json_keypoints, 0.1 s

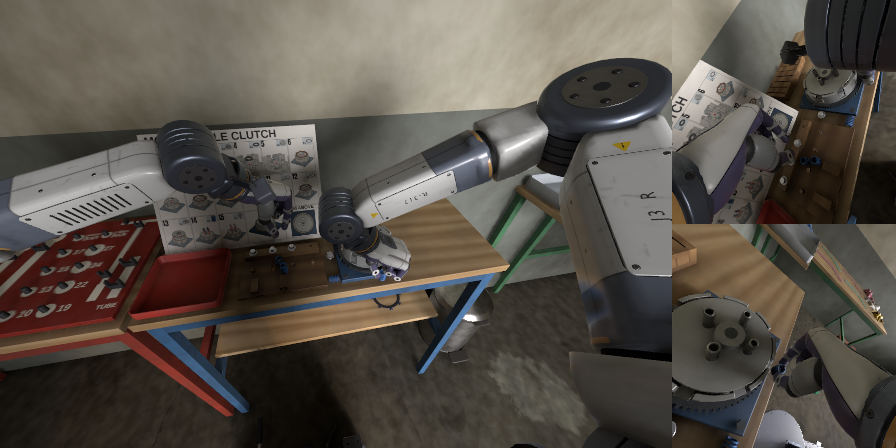R 439 -179 875, 1 -1 -100, -1 -100 1, 4, tips 15 34 124, 16 61 125, 7 45 63, -10 42 56, -22 41 51. L 516 38 978, 0 0 -100, -74 67 0, 3, tips 15 -33 125, 16 -60 125, 7 -44 74, -10 -40 66, -22 -39 60. Base. Camera 133 -15 1306, 74 -13 -65, -18 -98 0
{"right": {"points": [438.5, -177.6, 994.9, 439.5, -166.4, 874.8, 439.3, -190.7, 875.0], "thumb": [15.0, 33.9, 124.1], "index": [15.6, 61.2, 125.0], "middle": [6.9, 45.2, 62.6], "ring": [-10.3, 41.9, 56.0], "little": [-21.8, 41.4, 50.9]}, "left": {"points": [515.6, 37.6, 1097.6, 507.3, 45.4, 977.6, 524.7, 29.8, 977.6], "thumb": [14.6, -33.4, 124.7], "index": [15.7, -59.9, 125.5], "middle": [6.7, -43.8, 74.4], "ring": [-9.9, -39.8, 65.5], "little": [-21.6, -39.0, 59.7]}, "base": [0.0, 0.0, 0.000]}

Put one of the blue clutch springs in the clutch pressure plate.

{"right": {"points": [441.8, -176.2, 1025.9, 442.8, -167.1, 905.8, 442.6, -187.1, 906.0], "thumb": [15.2, 41.1, 122.0], "index": [16.7, 54.2, 122.9], "middle": [6.9, 45.3, 62.5], "ring": [-10.6, 42.2, 55.7], "little": [-21.2, 40.6, 51.4]}, "left": {"points": [515.5, 37.6, 1097.7, 507.2, 45.5, 977.7, 524.7, 29.7, 977.7], "thumb": [14.7, -33.3, 124.7], "index": [15.6, -60.2, 125.5], "middle": [6.6, -43.7, 74.5], "ring": [-9.9, -39.8, 65.9], "little": [-21.2, -39.1, 59.5]}}
